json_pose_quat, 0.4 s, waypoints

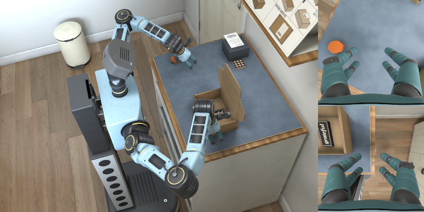R 392 -223 163, 21 0 -98, 0 -100 0, 40, tips 18 -28 131, 19 28 131, -19 28 131, -19 -28 131. L 439 294 108, 36 19 -91, 49 -87 1, 58, tips 18 37 131, 19 -37 131, -19 -36 131, -19 36 131. Base. Camera 70 -973 1422, 9 61 -78, 96 -26 -10
{"right": {"position": [0.392, -0.223, 0.163], "rotation": [0.001, -0.994, 0.001, -0.105], "gripper": 0.040, "thumb": [0.018, -0.028, 0.131], "index": [0.019, 0.028, 0.131], "middle": [-0.019, 0.028, 0.131], "ring": [-0.019, -0.028, 0.131]}, "left": {"position": [0.439, 0.294, 0.108], "rotation": [0.050, -0.946, -0.246, -0.205], "gripper": 0.058, "thumb": [0.018, 0.037, 0.131], "index": [0.019, -0.037, 0.131], "middle": [-0.019, -0.036, 0.131], "ring": [-0.019, 0.036, 0.131]}, "base": [0.000, 0.000, 0.000]}

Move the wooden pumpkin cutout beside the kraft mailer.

{"right": {"rotation": [0.000, -0.994, 0.001, -0.105], "middle": [-0.019, 0.028, 0.132], "ring": [-0.019, -0.029, 0.131]}, "left": {"position": [0.416, 0.421, 0.081], "rotation": [0.073, -0.924, -0.316, -0.204]}}
